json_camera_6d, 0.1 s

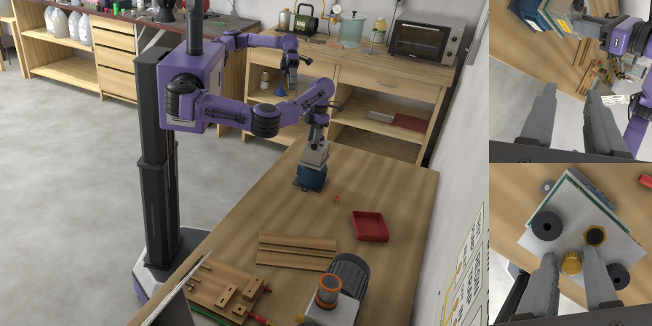R 269 -90 1570, -5 85 52, 39 50 -77, 27. L 202 -329 1683, 2 92 -39, 10 -39 -92, 30. Base. Camera 934, 6 -85 -53
{"right": {"position": [0.269, -0.090, 1.570], "rotation": [0.919, -0.163, 0.360, 0.391, 0.500, -0.773], "gripper": 0.027}, "left": {"position": [0.202, -0.329, 1.683], "rotation": [0.995, 0.021, 0.101, 0.101, -0.386, -0.917], "gripper": 0.030}, "base": [0.000, 0.000, 0.000]}

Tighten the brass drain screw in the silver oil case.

{"right": {"position": [0.269, -0.090, 1.569], "rotation": [0.535, -0.418, 0.734, 0.843, 0.321, -0.432], "gripper": 0.028}, "left": {"position": [0.202, -0.329, 1.683], "rotation": [0.995, 0.021, 0.101, 0.101, -0.385, -0.917], "gripper": 0.030}, "base": [0.000, 0.000, 0.000]}
